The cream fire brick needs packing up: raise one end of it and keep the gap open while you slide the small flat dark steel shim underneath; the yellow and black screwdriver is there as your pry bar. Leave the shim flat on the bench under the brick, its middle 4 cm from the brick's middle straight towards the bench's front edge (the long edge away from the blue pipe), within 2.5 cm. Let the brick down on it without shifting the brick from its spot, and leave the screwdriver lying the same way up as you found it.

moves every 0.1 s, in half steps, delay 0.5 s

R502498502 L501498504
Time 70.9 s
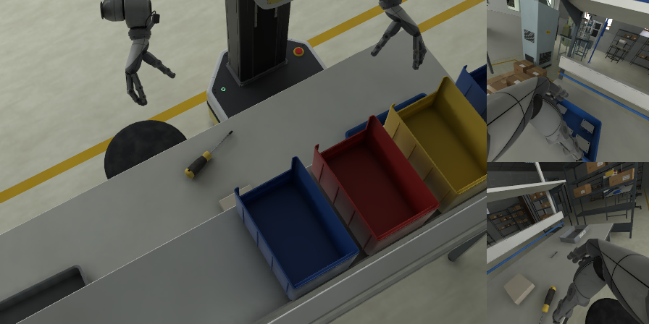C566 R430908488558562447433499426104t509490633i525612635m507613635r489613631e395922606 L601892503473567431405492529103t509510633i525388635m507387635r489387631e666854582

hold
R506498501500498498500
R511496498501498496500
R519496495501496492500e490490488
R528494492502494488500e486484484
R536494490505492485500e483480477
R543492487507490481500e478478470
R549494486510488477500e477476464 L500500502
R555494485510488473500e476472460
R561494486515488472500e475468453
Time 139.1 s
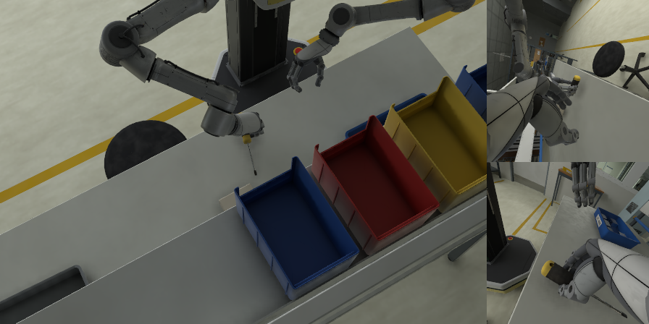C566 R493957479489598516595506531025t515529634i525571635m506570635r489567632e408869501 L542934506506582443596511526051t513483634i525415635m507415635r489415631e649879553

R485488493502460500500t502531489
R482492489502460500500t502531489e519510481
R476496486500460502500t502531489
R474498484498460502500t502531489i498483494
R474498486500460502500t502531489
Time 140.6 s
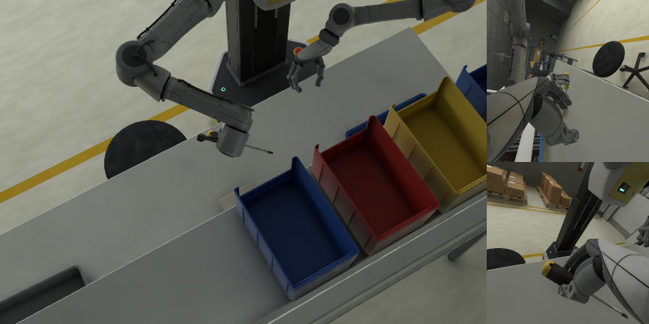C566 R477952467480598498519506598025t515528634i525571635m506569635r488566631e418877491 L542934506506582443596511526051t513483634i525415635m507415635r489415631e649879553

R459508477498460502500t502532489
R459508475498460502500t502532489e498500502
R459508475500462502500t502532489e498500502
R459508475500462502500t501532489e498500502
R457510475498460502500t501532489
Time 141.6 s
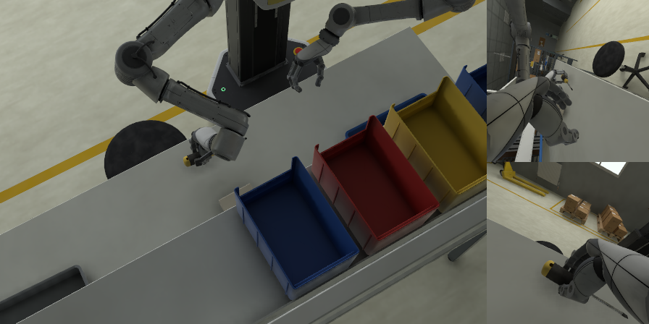C566 R458956454487598486451506587025t515528634i525571635m506569635r488566631e417878491 L542934506506582443596511526051t513483634i525415635m507415635r489415631e649879553

R487516494498488500500t501532489
R490516496498492500500t501532489
R492514497498494500500t501532489
R494508497498496500500t501532489
R498502502t501532489
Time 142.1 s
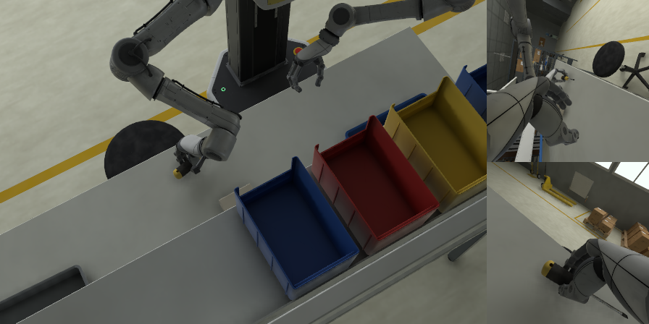C566 R449960448491598482427506569025t515528634i525571635m506569635r488566631e414877494 L542934506506582443596511526051t513483634i525415635m507415635r489415631e649879553

R499500504500498500500t501532489
Rt501532488
Rt501532488m500492497r501496499
Rt500524492i499487496m500494498r500497499
Rt500508498i500496499m500498499r500499500
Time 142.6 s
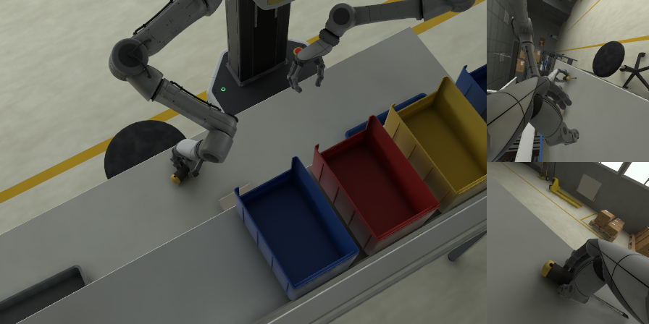C566 R447964447493598481423507564025t515528634i525571635m506569635r488566631e413879495 L542934506506582443596511526051t513483634i525415635m507415635r489415631e649879553

Rt500499500i500501500m500501500r499500500
Rr500501500
Ri500501500m500501500r500501500
Rt500501500i500501500m500502500r500502500
Rt500498500i500503500m500504501r500503500
Rt499495500i500506500m500509501r500509500
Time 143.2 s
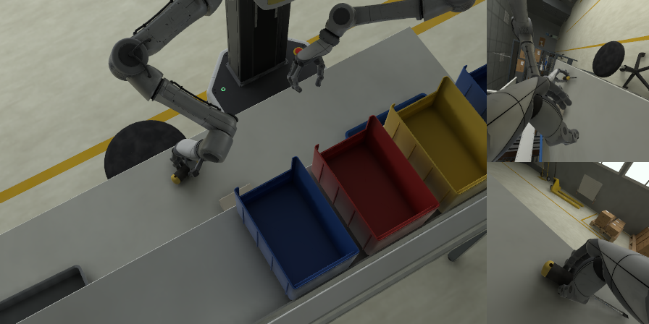C566 R446964447493598481423507563027t515527634i525571635m506569635r489566631e413879495 L542934506506582443596511526051t513483634i525415635m507415635r489415631e649879553

Rt499492499i500509500m500513501r500515500
Rt499492499i500511500m500516500r501515500
Rt499495500i500507500m500517500r501513500
R500500502m500514500r500513500
Rm500510501
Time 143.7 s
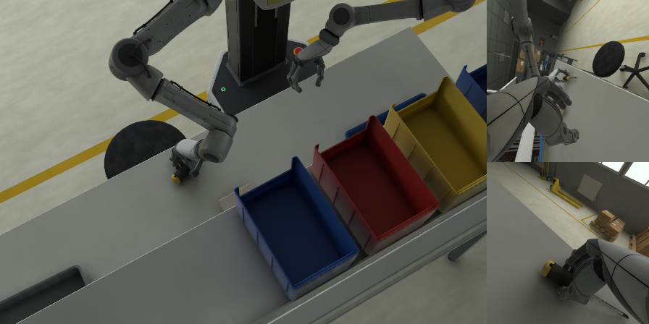C566 R446964447493598481423507563034t514524634i525575635m506572634r488571631e413879495 L542934506506582443596511526051t513483634i525415635m507415635r489415631e649879553

Rm500505501r500507500
Rm500502502r500503500
R499494504m500501502r500501500
R501484504m500500502r500498500
R501472504m500499501r500494501
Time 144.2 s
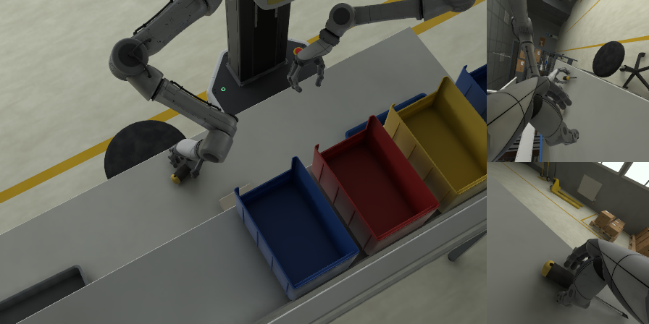C566 R447964447493598481423507564056t513516634i525585635m507591634r489590631e413879495 L542934506506582443596511526051t513483634i525415635m507415635r489415631e649879553

R503458507498502500500m500495500r500494501
R505442509498508500500m500495499r500495500
R505428509500512500500m500496499
R505416509502516500500
R505412509500520500500
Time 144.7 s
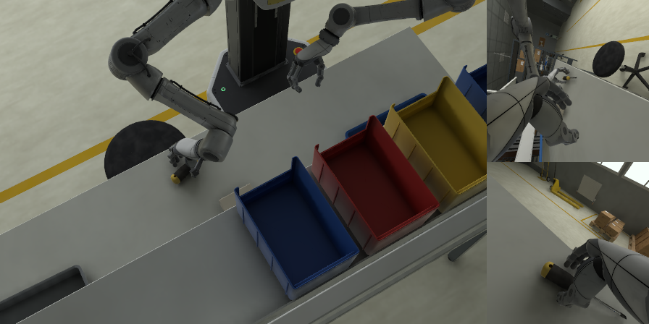C566 R446962447493598481423507564057t513516634i525585635m507592636r489592631e413878495 L542934506506582443596511526051t513483634i525415635m507415635r489415631e649879553

R504424511500518500500
R503442509502514500500
R501466504
hold
hold
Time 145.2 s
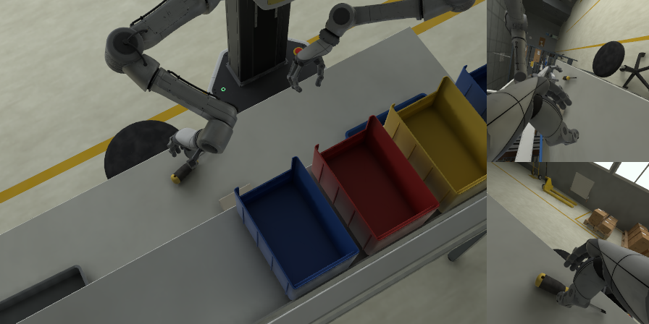C566 R447945449491598481429507570054t513516634i525585635m507586635r489586631e411871497 L542934506506582443596511526051t513483634i525415635m507415635r489415631e649879553

hold
hold
hold
hold
hold
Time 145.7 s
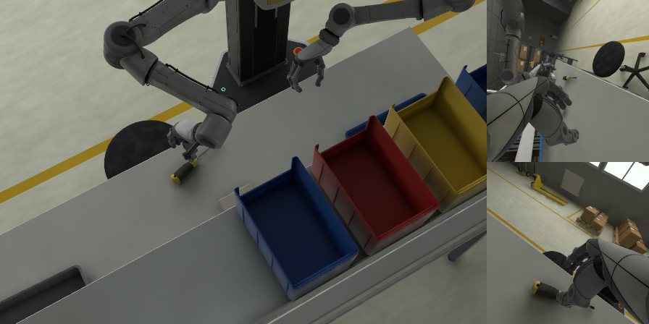C566 R448935449490598483435507576054t513516634i525585635m507586635r489586631e411866498 L542934506506582443596511526051t513483634i525415635m507415635r489415631e649879553

hold
hold
hold
hold
hold
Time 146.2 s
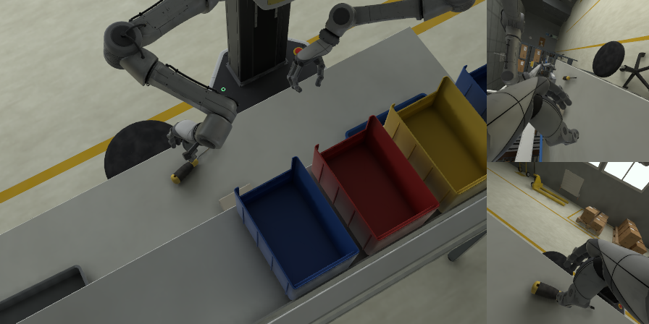C566 R448935450490598483435507576054t513516634i525585635m507586635r489586631e411866498 L542934506506582443596511526051t513483634i525415635m507415635r489415631e649879553

hold
hold
hold
hold
hold
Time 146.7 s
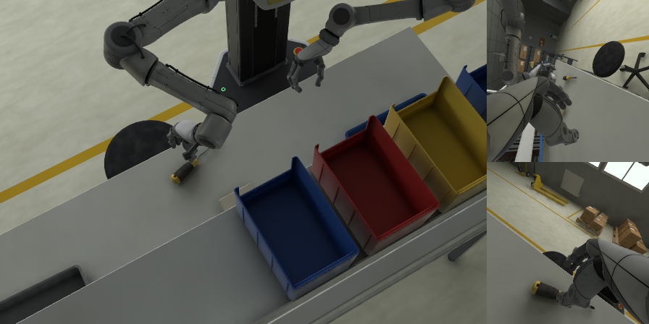C566 R447935449490598483435507576054t513516634i525585635m507586635r489586631e411866498 L542934506506582443596511526051t513483634i525415635m507415635r489415631e649879553

done
